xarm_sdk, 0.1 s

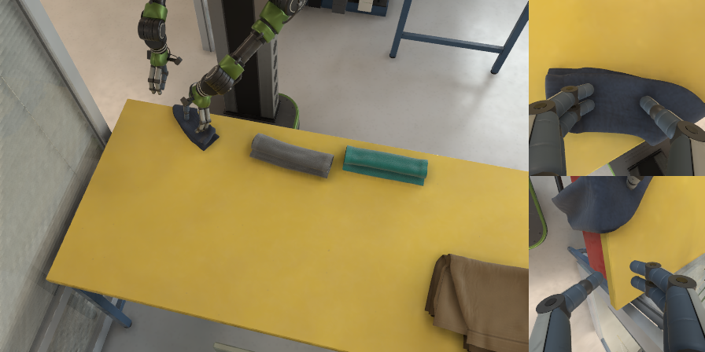R 286 -216 862, 57 0 -82, 82 0 57, 35, tips 0 -26 145, 12 25 147, -12 26 147. L 383 -62 822, 42 -22 -88, -57 -82 -8, 60, tips 0 40 146, 12 -38 146, -12 -37 147. Base. Camera 1317 472 2328, -45 -14 -88, -23 97 -3
right.set_servo_cartesian([286.1, -215.9, 861.5, 144.9, -0.1, 90.0])
right.set_gripper_position(234)
right.move_thumb(0.0, -26.4, 145.2)
right.move_index(11.5, 25.2, 146.6)
right.move_middle(-11.5, 25.5, 146.6)
left.set_servo_cartesian([382.5, -62.2, 822.1, -175.1, -28.0, -37.3])
left.set_gripper_position(404)
left.move_thumb(0.0, 39.7, 145.7)
left.move_index(11.5, -37.8, 146.3)
left.move_middle(-11.5, -37.0, 146.8)
base.move(0.0, 0.0, 0.0)

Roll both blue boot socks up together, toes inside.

right.set_servo_cartesian([286.8, -215.5, 861.1, 145.0, -0.1, 90.0])
right.move_thumb(0.0, -26.3, 145.2)
right.move_index(11.5, 24.8, 146.5)
right.move_middle(-11.5, 25.9, 146.7)
left.set_servo_cartesian([395.7, -62.3, 823.7, -174.7, -27.9, -37.5])
left.set_gripper_position(401)
left.move_thumb(0.0, 38.9, 144.8)
left.move_index(11.5, -37.6, 146.4)
left.move_middle(-11.5, -38.0, 145.8)
base.move(0.1, 0.0, 0.0)
